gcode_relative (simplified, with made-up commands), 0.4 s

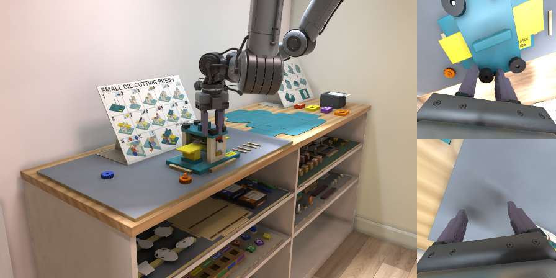R 533 -223 897, -3 3 -100, -65 75 4, 79. L 300 127 978, 0 0 -100, -53 -85 0, 35. Base. Camera -420 1035 1307, 60 -74 -30, -78 -63 0

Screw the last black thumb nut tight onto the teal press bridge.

T2 G91 G1 X-0.2 Y0.0 Z-0.4 A0.0 B0.1 C3.7 S0.1
